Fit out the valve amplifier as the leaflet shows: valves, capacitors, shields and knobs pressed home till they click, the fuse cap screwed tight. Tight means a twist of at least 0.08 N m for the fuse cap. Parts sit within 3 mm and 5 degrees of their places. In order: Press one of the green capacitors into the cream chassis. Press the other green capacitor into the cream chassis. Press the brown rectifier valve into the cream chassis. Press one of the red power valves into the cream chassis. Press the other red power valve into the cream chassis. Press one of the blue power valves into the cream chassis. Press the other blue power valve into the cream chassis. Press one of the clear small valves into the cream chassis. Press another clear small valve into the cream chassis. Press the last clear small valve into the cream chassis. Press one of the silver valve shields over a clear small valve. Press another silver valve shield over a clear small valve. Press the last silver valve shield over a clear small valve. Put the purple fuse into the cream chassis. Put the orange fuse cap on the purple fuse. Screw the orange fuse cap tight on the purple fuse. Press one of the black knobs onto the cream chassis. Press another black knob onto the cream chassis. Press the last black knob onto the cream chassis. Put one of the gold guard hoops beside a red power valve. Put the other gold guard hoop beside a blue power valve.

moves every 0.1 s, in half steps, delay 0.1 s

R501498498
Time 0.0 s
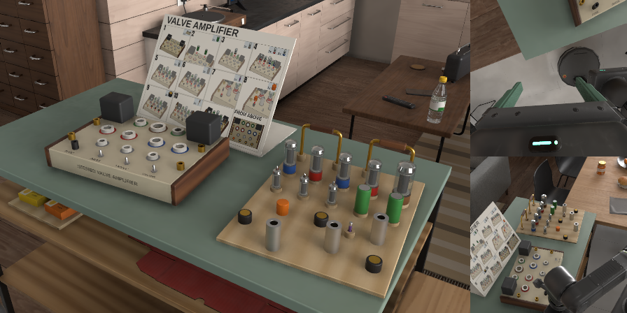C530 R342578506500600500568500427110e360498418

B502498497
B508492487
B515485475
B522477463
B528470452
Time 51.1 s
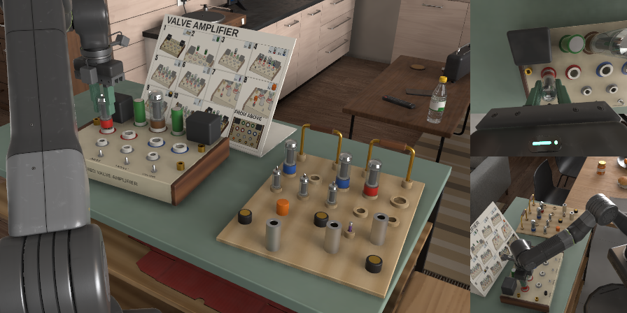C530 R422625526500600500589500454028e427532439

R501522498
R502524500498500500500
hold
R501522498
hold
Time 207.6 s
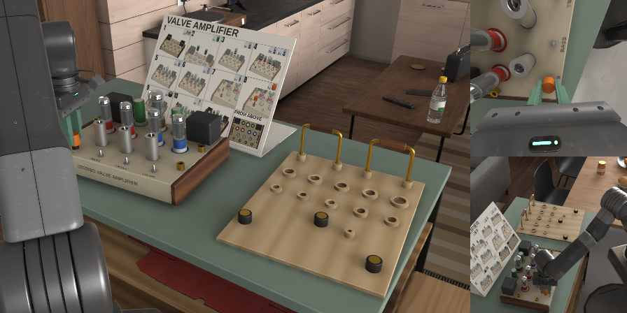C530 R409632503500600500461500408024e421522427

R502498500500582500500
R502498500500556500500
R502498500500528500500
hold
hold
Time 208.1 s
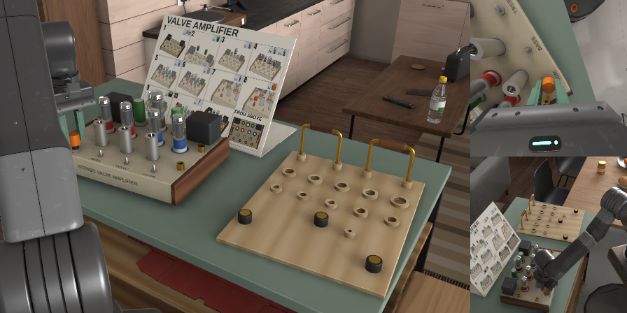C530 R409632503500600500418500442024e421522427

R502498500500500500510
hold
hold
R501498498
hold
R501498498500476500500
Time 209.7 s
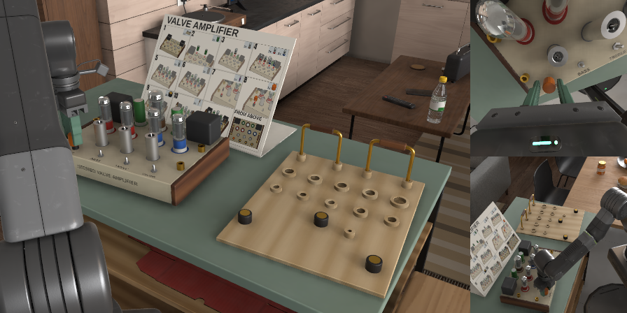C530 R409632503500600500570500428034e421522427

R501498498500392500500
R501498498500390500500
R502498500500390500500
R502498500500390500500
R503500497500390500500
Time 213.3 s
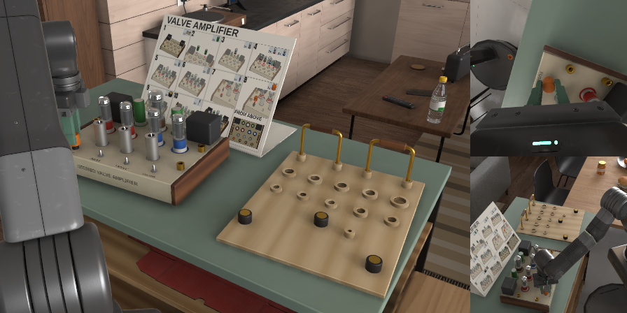C530 R409632503499600500514500599024e421522427

R500498500500606500500
R500498500500608500500
R500498500500608500500
R500498500500606500500
R502498500500606500500
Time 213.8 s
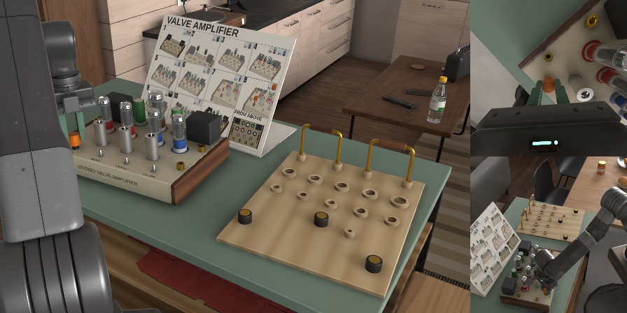C530 R409632503500600500592500539024e421522427

R502498500500606500500
R502498500500606500500
R502498500500606500500
R502498500500606500500
R502498500500606500500
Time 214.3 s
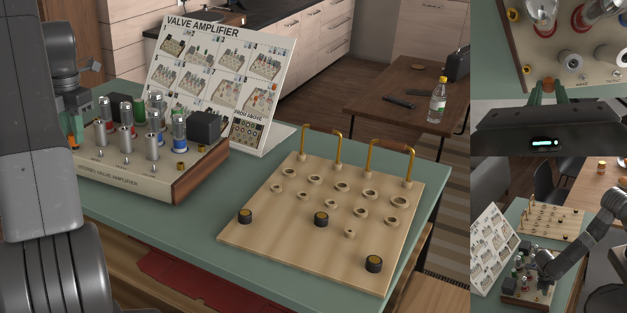C530 R409632503500600500582500443024e421522427

R502498500500606500500
R502498500500606500500
R502498500500606500500
R502498500500608500500
R502498500500608500500
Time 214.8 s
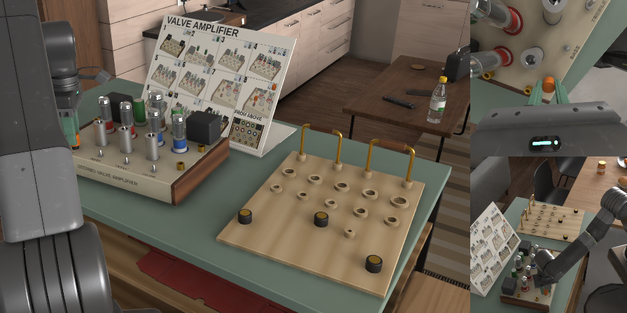C530 R409632503500600500496500400025e421522427

R502498500500592500500
R502498500500570500500
R502498500500542500500
R502498500500518500500
hold
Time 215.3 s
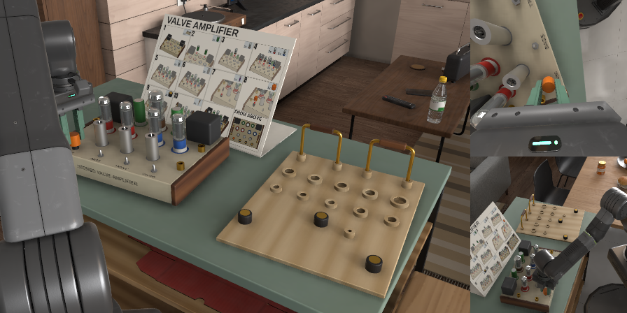C530 R409632503500600500431500428025e421523427

hold
R503498497502500500516
hold
hold
hold
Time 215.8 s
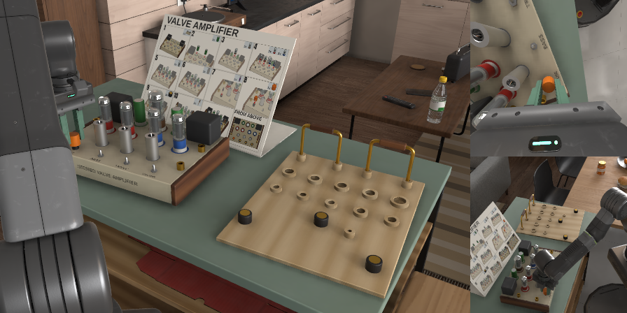C530 R409632503500600500429500429024e421522427

R503498497500500500500
hold
hold
hold
R502500500500472500500
R502500500500440500500
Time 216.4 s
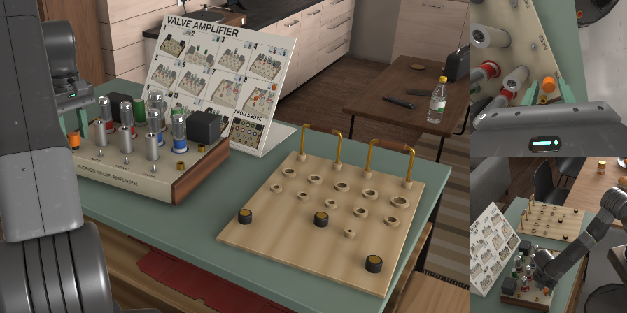C530 R409632503500600500429500429040e421522427

R501498498500420502500
R501498498500410502500
R502498500500404500500
R502498500500404500500
R501498498500404500500
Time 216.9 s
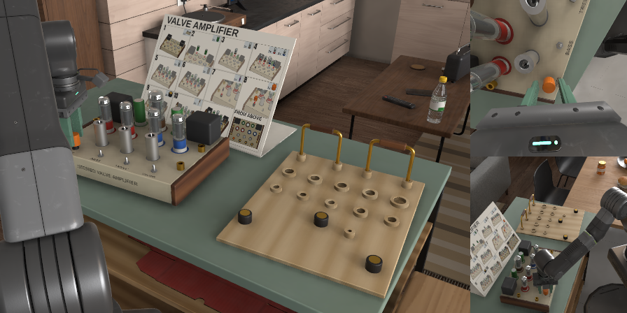C530 R409632503500600500496500400040e421522427

R501498498500404500500
R501500498500402500500
R501500498500406500500
R501498498500424500500
R502498500500446500500
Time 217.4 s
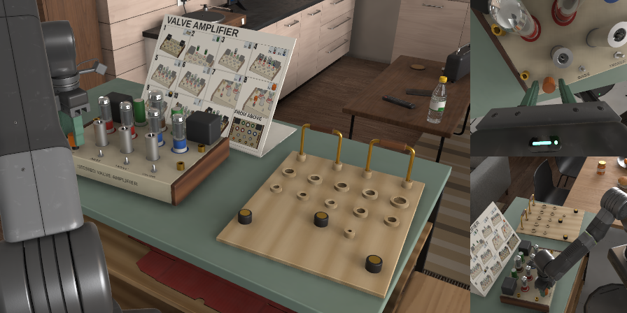C530 R409632503500600500581500442040e421522427

R502498500500472500500
hold
R501498498500498500500
R501498498500500500478
hold
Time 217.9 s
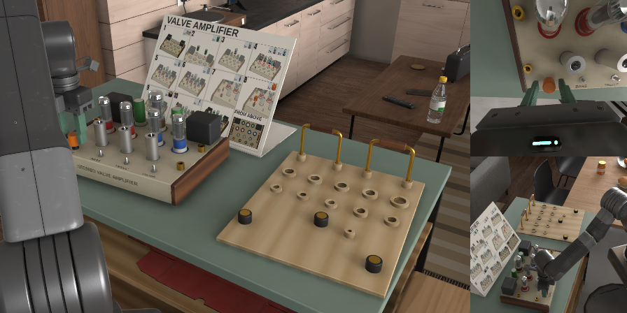C530 R409632503500600500591500458040e421522427

hold
hold
hold
R502500500500500502500
R502500500500504502500
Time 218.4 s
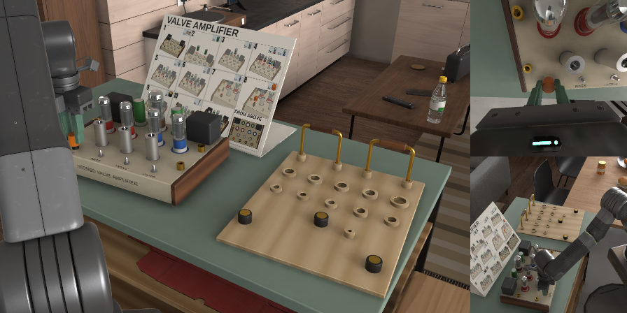C530 R409632503500600500590500457024e421522427

R502500500500532500493
R502500500500564500504
R501500498500590500500
R500498498500606500500
R500498498500610500500
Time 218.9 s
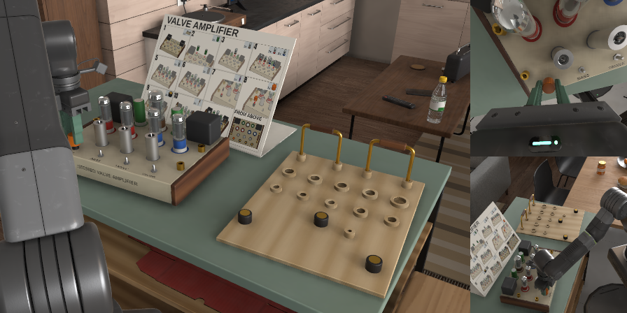C530 R409632503500600500566500425025e421522427

R500498498502612500500
R502498500500612500500
R502498500500606500500
R502498500500588500500
R502498500500564500500
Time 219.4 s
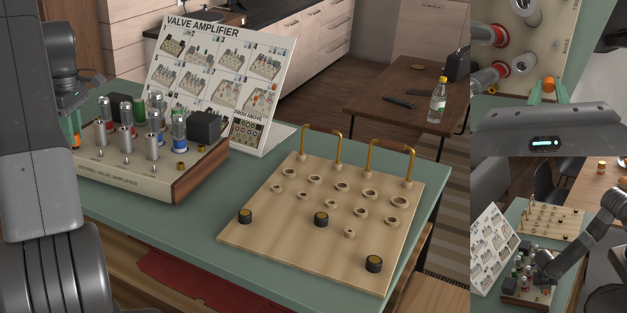C530 R409632503500600500470500405025e421522427

R502500500500536500500
hold
hold
R503500497500502500516
hold
hold
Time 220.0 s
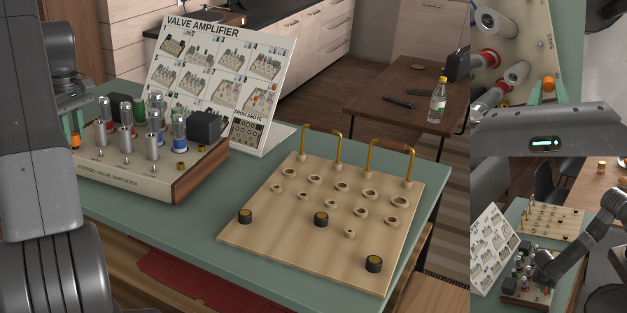C530 R408632503500600500443500418024e421522427

hold
hold
R502498500
R502494500
R501478498
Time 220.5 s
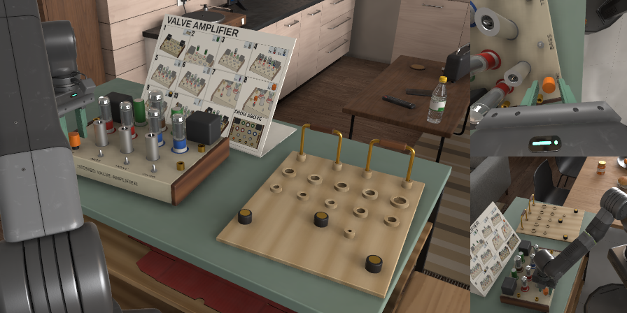C530 R409632503500600500443500418040e421522427

R506460490
R517454475500494500500
R530458460500486500500
R540474445500476500500
R549492437500468500500
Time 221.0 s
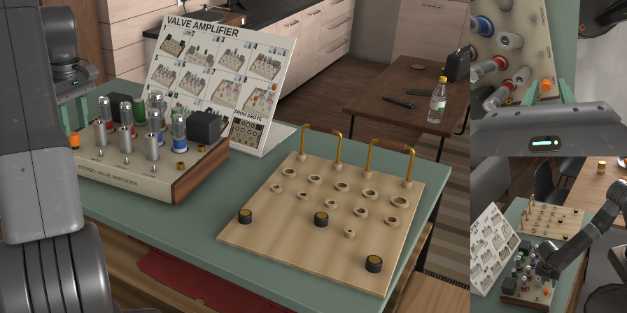C530 R413623497500600500449500414040e424516420

R553504436500464500500
R555508438500464500500
R559508439500464500500
R562508440500464500500
R563510444498464500500
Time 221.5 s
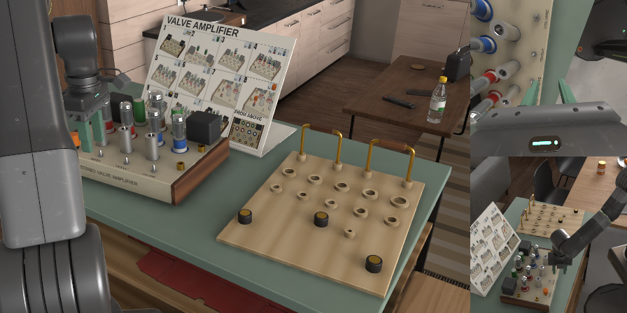C530 R428624480500600501481500402040e432508409

R564510448498464500500
R567510451500466500500
R568510451500466500500
R571510454500464500500
R572510458500464498500
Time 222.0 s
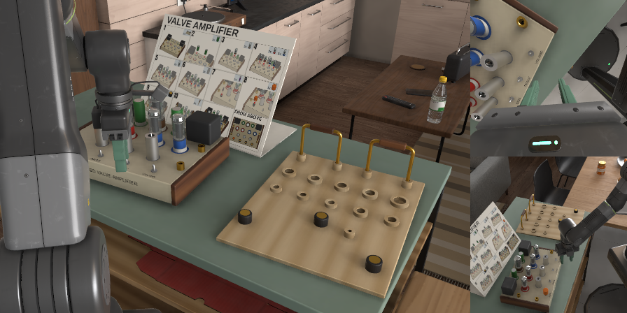C530 R446627466499600500514500401040e440504402

R575508462500464498500
R576510465500464500500
R577512467500466500500
R577512471500466498500
R578510475500464498500
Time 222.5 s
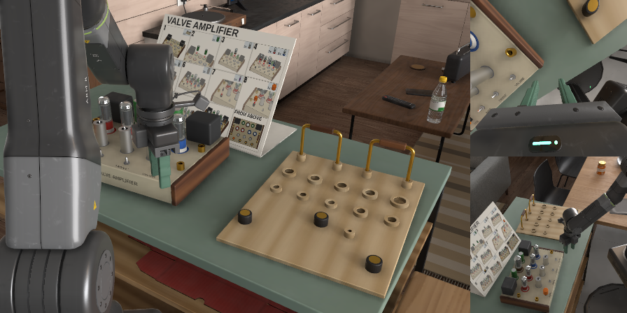C530 R466630457499600500547501411040e448502399

R579512477500464500500
R580514481500464500500
R581514485500464498500
R581514487500464498500
R580516489500464500500
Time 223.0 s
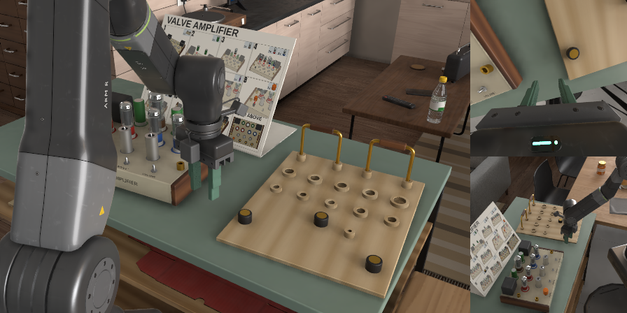C530 R488634452499600500574500433040e457504401

R574518493500468500500
R565518495500472498500
R547518497500482498500
R528516497
R512510499
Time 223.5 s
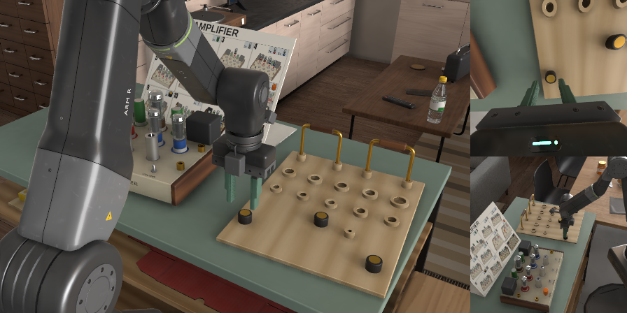C530 R505639451499600499588500452040e468508407

hold
R500498498
hold
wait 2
R498500499
R496500499
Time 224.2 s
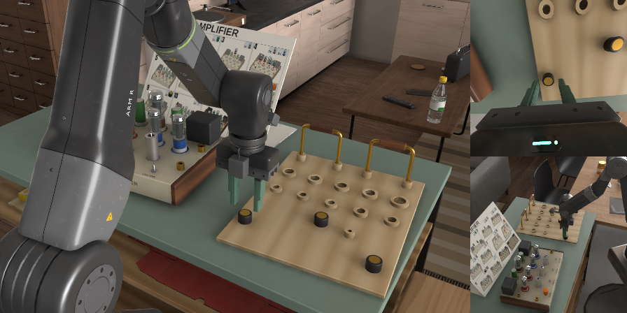C530 R506640451500600500588500452040e469509408

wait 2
R500498498
hold
R499508496
R501524496502502500500
R501534496
